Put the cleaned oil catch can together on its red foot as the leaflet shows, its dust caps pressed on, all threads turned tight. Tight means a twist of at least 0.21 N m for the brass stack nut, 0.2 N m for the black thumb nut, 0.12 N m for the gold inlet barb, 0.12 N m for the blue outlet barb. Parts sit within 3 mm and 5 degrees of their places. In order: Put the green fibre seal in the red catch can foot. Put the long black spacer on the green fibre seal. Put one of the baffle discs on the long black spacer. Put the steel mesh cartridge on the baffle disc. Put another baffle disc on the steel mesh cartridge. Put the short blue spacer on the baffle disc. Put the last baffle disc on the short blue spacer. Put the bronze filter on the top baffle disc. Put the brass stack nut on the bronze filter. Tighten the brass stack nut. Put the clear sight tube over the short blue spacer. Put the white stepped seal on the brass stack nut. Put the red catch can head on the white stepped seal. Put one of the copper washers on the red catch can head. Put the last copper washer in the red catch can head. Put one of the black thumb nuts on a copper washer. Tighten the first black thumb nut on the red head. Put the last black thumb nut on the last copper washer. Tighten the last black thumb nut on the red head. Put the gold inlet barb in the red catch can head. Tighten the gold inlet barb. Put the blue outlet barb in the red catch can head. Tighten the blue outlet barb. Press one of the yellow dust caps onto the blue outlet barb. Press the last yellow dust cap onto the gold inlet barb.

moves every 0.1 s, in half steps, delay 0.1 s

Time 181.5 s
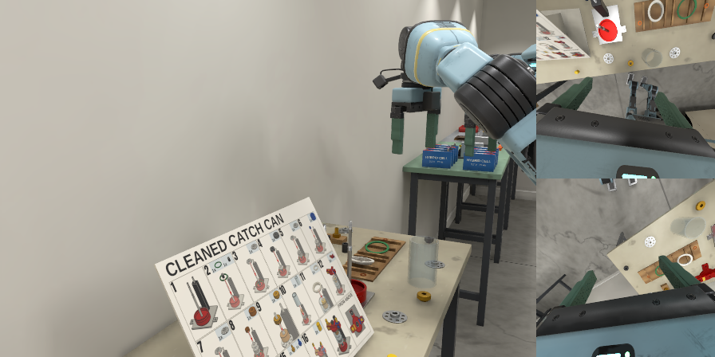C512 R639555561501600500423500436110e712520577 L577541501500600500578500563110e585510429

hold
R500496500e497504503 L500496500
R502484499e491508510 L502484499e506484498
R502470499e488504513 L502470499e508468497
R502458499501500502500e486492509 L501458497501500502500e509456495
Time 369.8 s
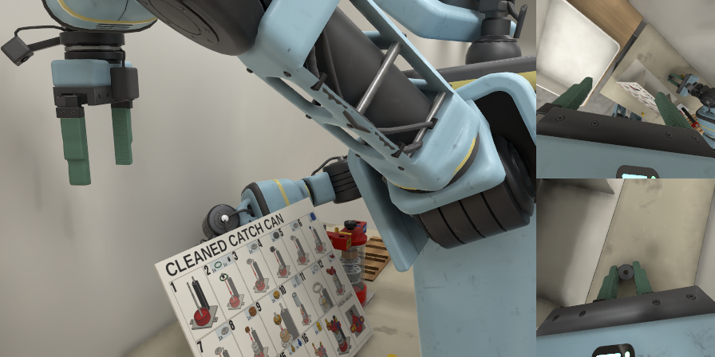C512 R471622460495585447400500509026e544559516 L449529390500600500511500599110e492482327

R564428553500484500500e542460576
R579442563499480499500e554464578
R586450567499478499500
R586448567499478499500
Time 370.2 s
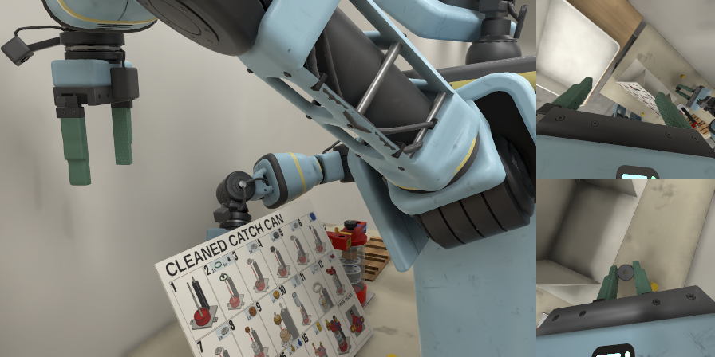C512 R483607470500585447400500499026e553551531 L449529390500600500511500599110e492482327

R587448569500478497500
R587448569500478497500
R587448569499478499500
R586448570500478500500
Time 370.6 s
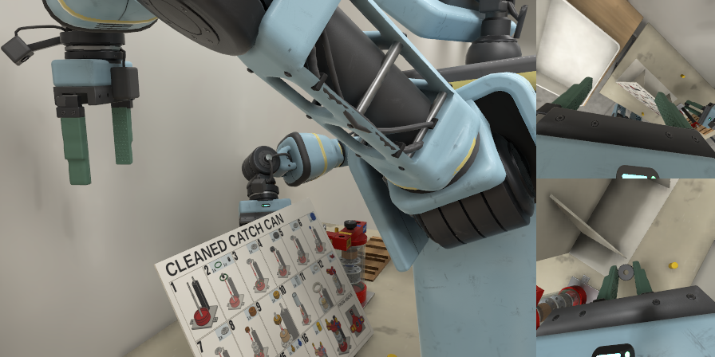C512 R501596484509585448401500483026e567545545 L450529390500600500511500599110e492482327

R586450570500478500500
R586450570499478499500
R583450567499478499500e570468527
R577458562500480497500
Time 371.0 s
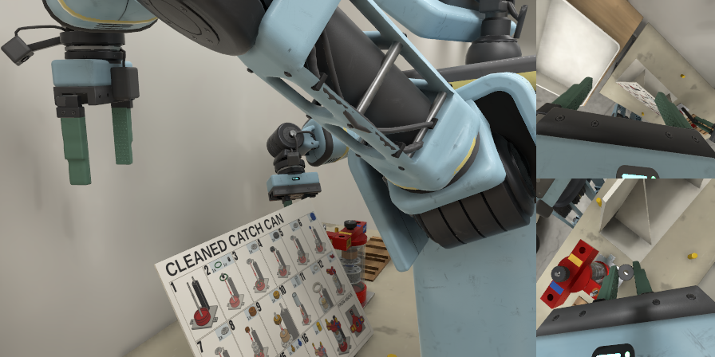C512 R519585500516585449405499468026e583540553 L450529390500600500511500599110e492482327

R553486544500486497500
R528518523499492499500
R508522509
hold
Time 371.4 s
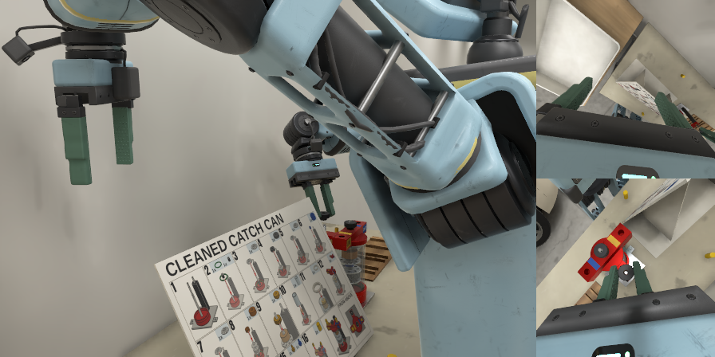C512 R531580509522584451409500459026e593537556 L450529390500600500511500599110e492482327

R500500500
hold
hold
R500502500
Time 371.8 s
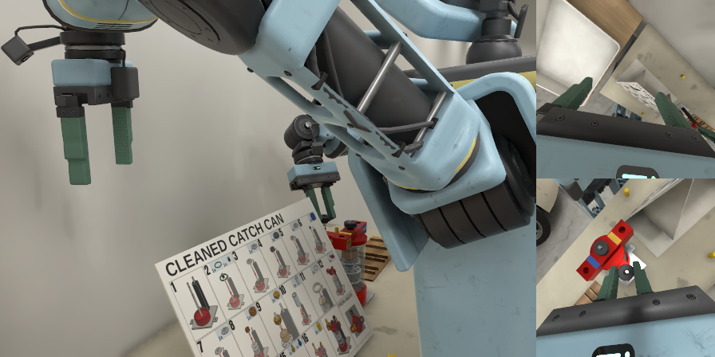C512 R531582509522584451409500458026e594538556 L450529390500600500512500599110e492482327

R501506499501500499500
R501510499
R499512499
hold
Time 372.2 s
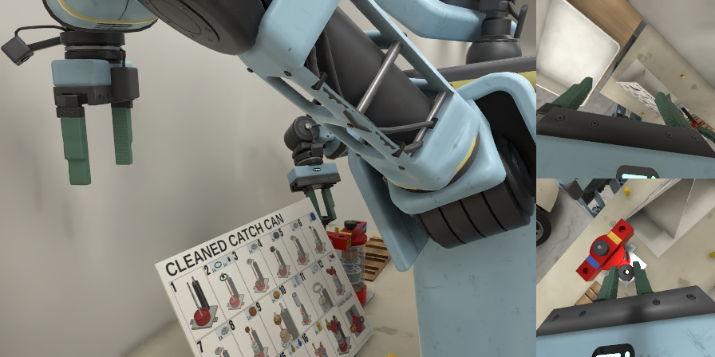C512 R531584509523584452409501458026e594538556 L449529390500600500511500599110e492482327

hold
hold
R503512500
R503522500
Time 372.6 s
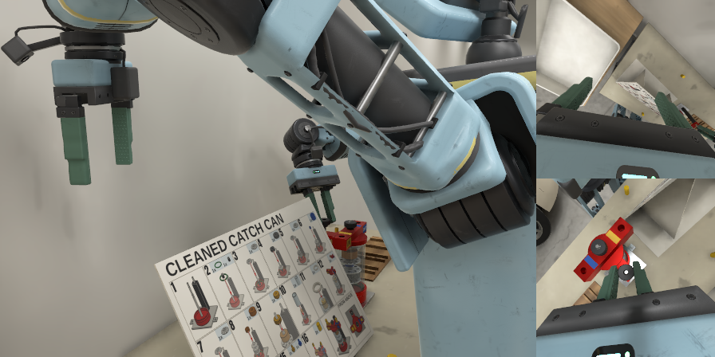C512 R531585509523584452409501458026e593539556 L450529390500600500511500599110e492482327

hold
R500504500
hold
hold
R500502500500500500510
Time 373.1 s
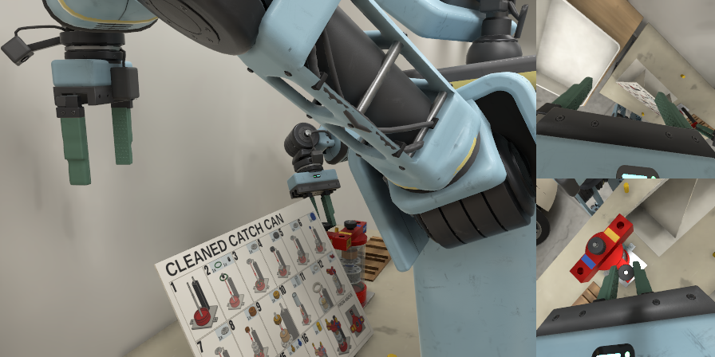C512 R531587509523584451409501458026e594540556 L450529390500600500511500599110e492482327

R500500500503500503500
R500500503517500509500
R498500504534500515500
R498502504548500521500
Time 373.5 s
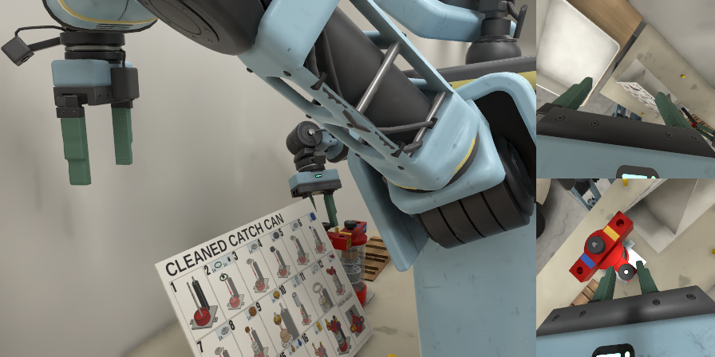C512 R531587510519589459409500458036e594539556 L449529391500600500512500599110e492482327

R496502504556500524500
R496500504550500524500
R498500504538494519500
R500502503521468510500e492488500
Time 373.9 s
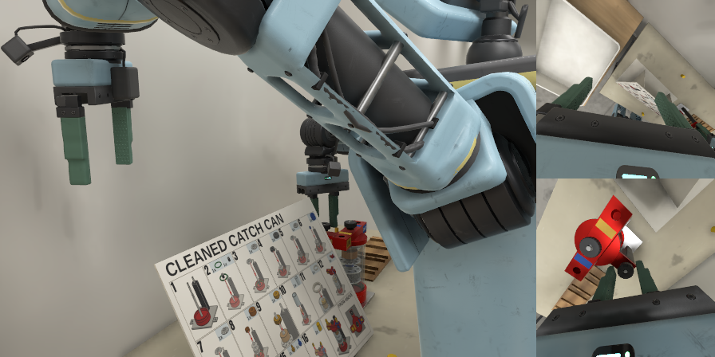C512 R531588510503600493409500458036e594535557 L449529390500600500511500599110e492482327

R499504501508436503500
R499504501500408500500
R500502500499392499500
R500500500500386500500
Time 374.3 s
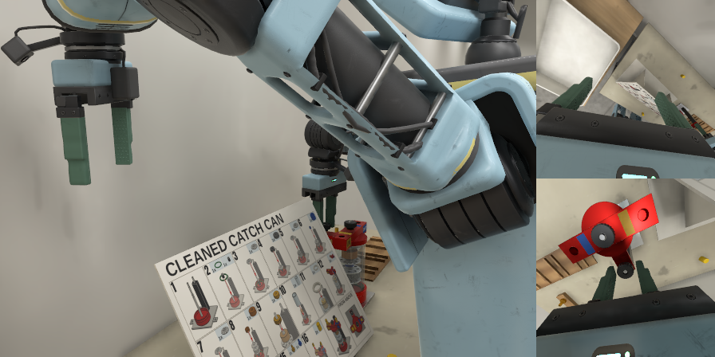C512 R530588511500600500434500425036e593534557 L449529390500600500511500599110e492482327

R500500500500386500500e500494500
R500500500500396500500
R500500500500412500484
R500500500500446500500
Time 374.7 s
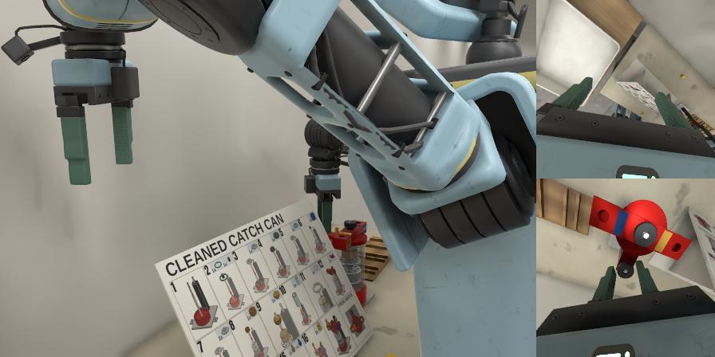C512 R530588511500600500517500402036e593533557 L450529390500600500511500599110e492482327

R500500500500478500500
L500500500
hold
R500498500500502500493
R500498500500500500504
hold
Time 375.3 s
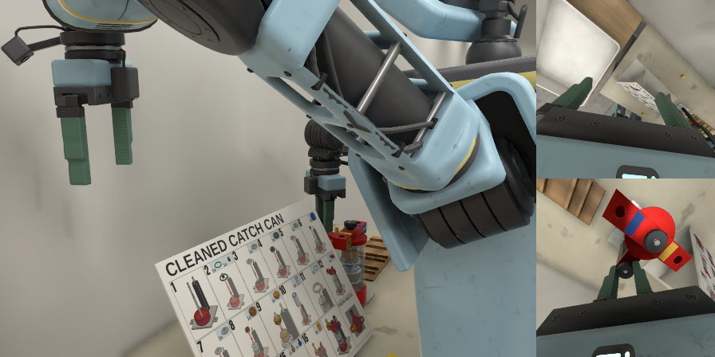C512 R531588511500600500534500406025e593533557 L449529390500600500511500599110e492482327

hold
hold
hold
hold
R500502500500538500500
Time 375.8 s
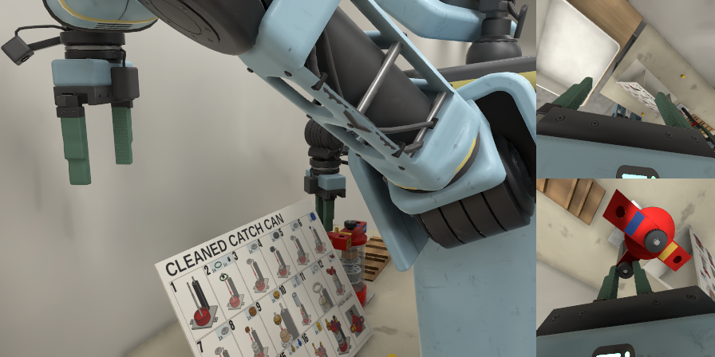C512 R531588511500600500534500406025e593533557 L450529390500600500512500599110e492482327

R500502500500578500500
R500500500500600500500e500498500
R500500500500608500500
R500500500500614500500
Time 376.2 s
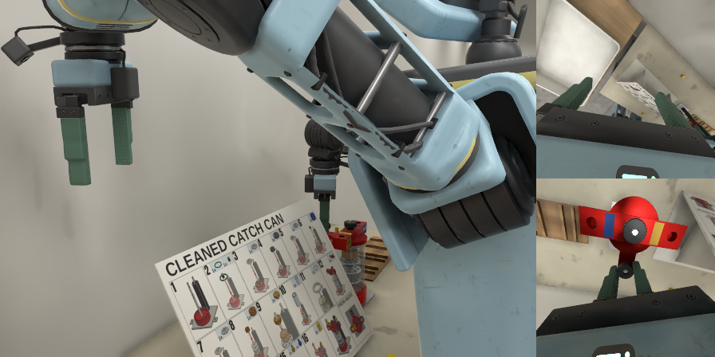C512 R530588511500600500478500402025e593534557 L449529390500600500511500599110e492482327

R501500499500616500500
R500500500500616500500e500498500
R500500500500616500500
R500500500500616500500
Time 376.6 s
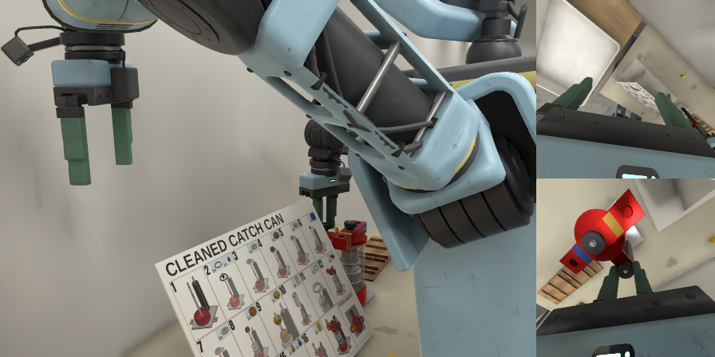C512 R531588511501600500412501452025e593534557 L449529391500600500511500599110e492482327

R500500500500616500500
R500500500500616500500e500500500
R500500500500616500500
R500500500500616500500
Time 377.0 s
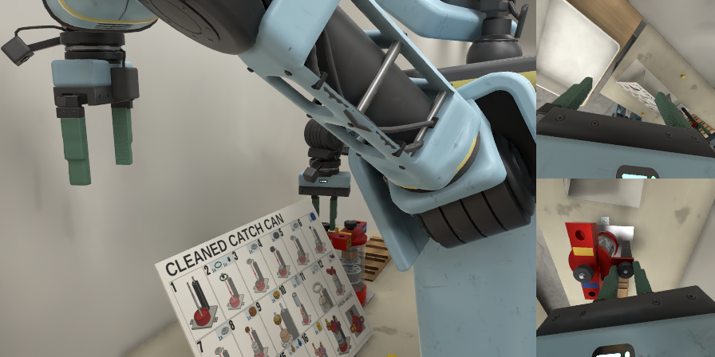C512 R531588511501600500406501534025e593534556 L449529390500600500511500599110e492482327

R500500500500616500500
R500500500500616500500e501498501
R500500500500616500500
R500500500501616501500
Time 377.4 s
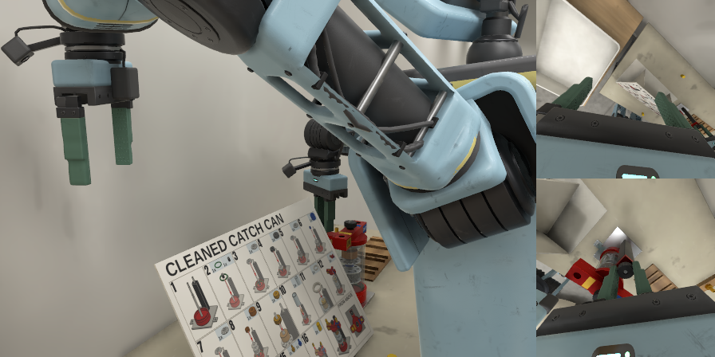C512 R531588511501600500464501593025e593535556 L449529390500600500511500599110e492482327

R500500500501616501500
R500500500500616500500
R500500500500614500500e500498500
R500500500500616500500
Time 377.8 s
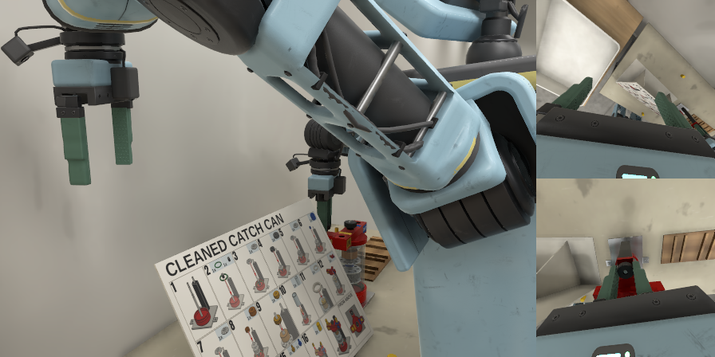C512 R531589511501600500547500588025e593536556 L449529390500600500512500599110e492482327

R500500500500618500500
R500500500500620500500
R500500500500620500500e500500500
R500500500500616500500
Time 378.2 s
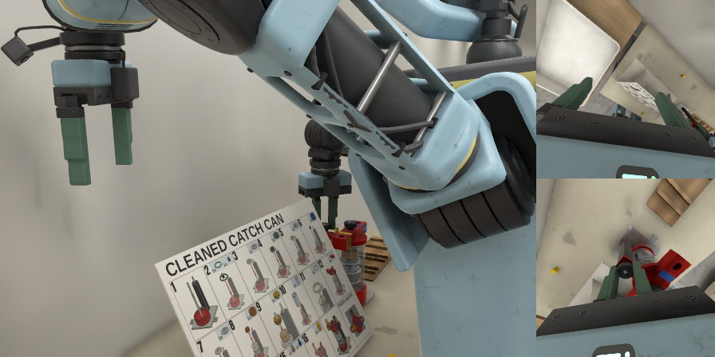C512 R531589511500600500598500522025e593537556 L449529390500600500511500599110e492482327

R500500500500606500500
R500500500500584500510
R500500500500516500500
R500500500500444500500
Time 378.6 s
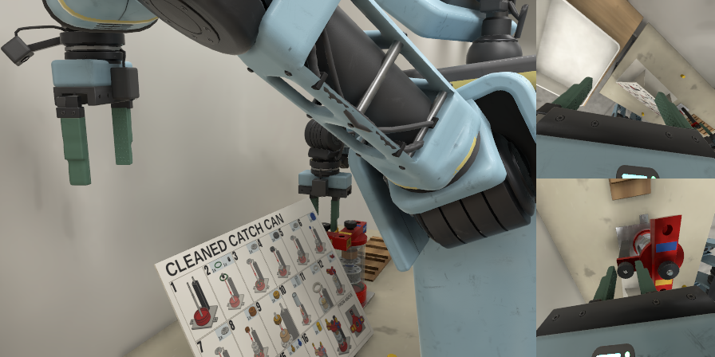C512 R531589511500600500590500457035e593537556 L449529390500600500511500599110e492482327

R500498500500402500500e499492501
R500498500500388500500
R500500500500386500500
R500500500500386500500
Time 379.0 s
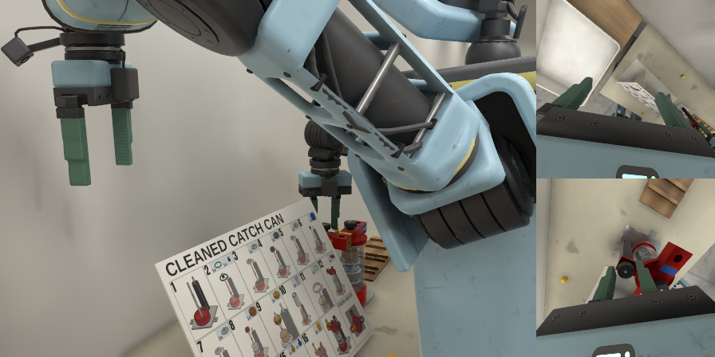C512 R530588511500600500597500526035e593536557 L449529390500600500511500599110e491482327

R500500500500384500500e500492500
R500500500500386500500
R500498500500386500500
R500500500500384500500
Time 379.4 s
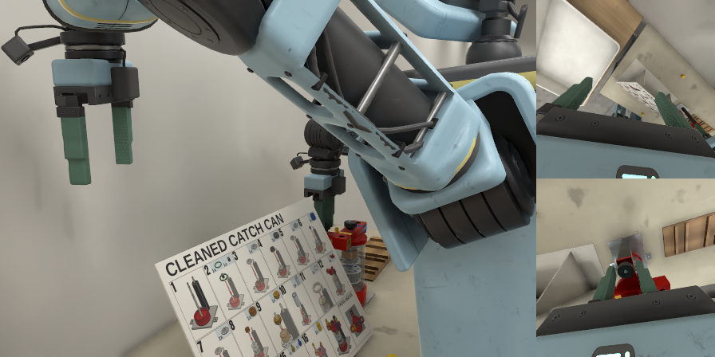C512 R530588511500600500554500584035e593535557 L450529390500600500512500599110e492482327

R500500500500384500500
R500500500500384500500e500494500
R500500500500386500500
R500500500500384500500
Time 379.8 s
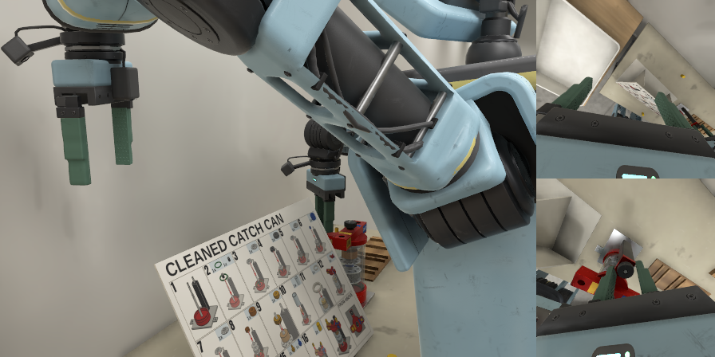C512 R530588511501600500462500592035e593535557 L450529390500600500511500599110e492482327

R500500500500384500500
R500500500500384500500e501494501
R500500500500386500500
R500500500500386500500
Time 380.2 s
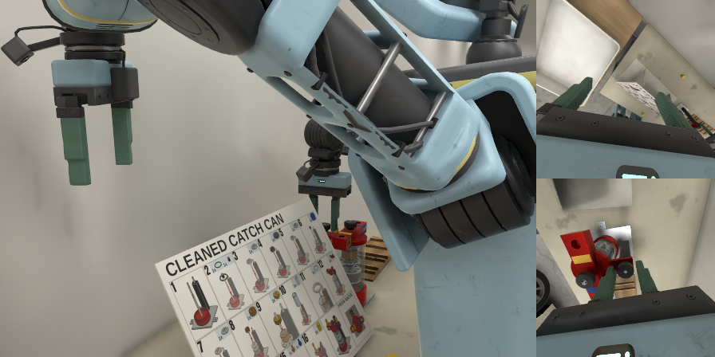C512 R530588511501600500405500532035e593534557 L449529390500600500511500599110e492482327

R500500500500384500500
R500500500500384500500
R500500500500384500500e500492500
R500500500500384500500
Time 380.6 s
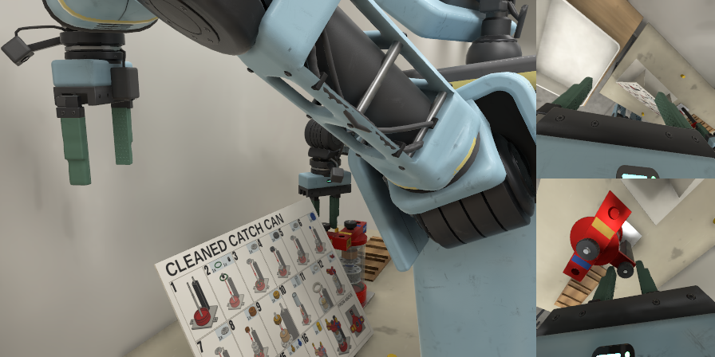C512 R530588511500600500413500450035e593535557 L449529390500600500512500599110e492482327

R500500500500384500500
R500500500500386500500
R500500500500386500500
R500500500501392499500e497494500
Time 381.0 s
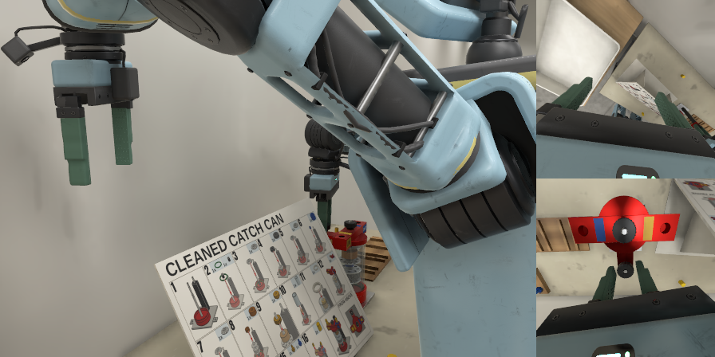C512 R530588511500600500480500402035e593534557 L449529390500600500511500599110e492482327

R500500500501408499487
R500500500500474500500
R500500500500550500500
R500500500500594500500
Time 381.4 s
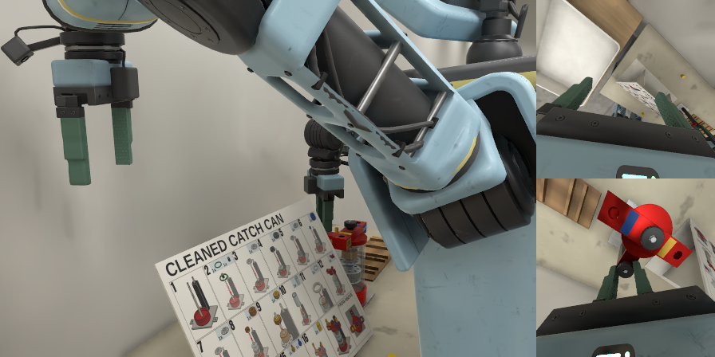C512 R530588511501600500519500402026e593533557 L449529390500600500511500599110e492482327

R500500500500610500500e501498501
R500500500500616500496
R500500500500616500500
R500500500500614500500
